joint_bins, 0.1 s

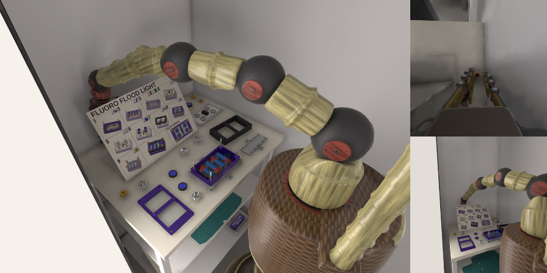R joints 8 67 14 37 10 52 -85, 906 -79 57, 20 11 -97, 93 -33 15, 23. Torso joints 336. Base. Camera 166 514 775, 29 -70 -66, -93 -38 0

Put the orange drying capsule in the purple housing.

128 128 128 128 128 128 128 44 128 128 128 128
